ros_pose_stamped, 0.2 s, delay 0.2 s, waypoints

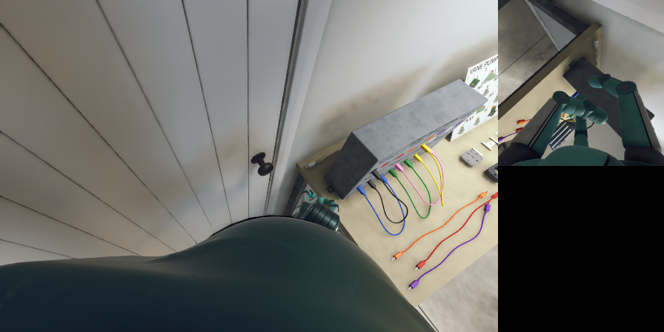R 414 -97 985, 76 -13 -63, 62 -11 77, 35, tips 0 29 107, 20 12 152, -21 12 153. Base. Head 18 61. Camera 93 21 1688, 47 16 -87, 32 -95 0
pose: {position: {x: 0.4143, y: -0.0973, z: 0.9847}, orientation: {x: 0.690, y: 0.583, z: 0.277, w: 0.326}}
gripper: {position: 0.0346}
thumb: {thumb_x: 0.0000, thumb_y: 0.0294, thumb_z: 0.1067}
index: {index_x: 0.0204, index_y: 0.0118, index_z: 0.1523}
middle: {middle_x: -0.0206, middle_y: 0.0119, middle_z: 0.1526}
base: {forward: 0.0000, left: 0.0000, turn_left: 0.000}
head: {pan: 0.321, tilt: 1.057}

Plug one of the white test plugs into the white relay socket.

pose: {position: {x: 0.4140, y: -0.0972, z: 0.9768}, orientation: {x: 0.690, y: 0.584, z: 0.277, w: 0.326}}
gripper: {position: 0.0336}
thumb: {thumb_x: 0.0000, thumb_y: 0.0300, thumb_z: 0.1059}
index: {index_x: 0.0201, index_y: 0.0122, index_z: 0.1523}
middle: {middle_x: -0.0196, middle_y: 0.0111, middle_z: 0.1511}
base: {forward: -0.0001, left: 0.0000, turn_left: 0.001}
head: {pan: 0.319, tilt: 1.056}
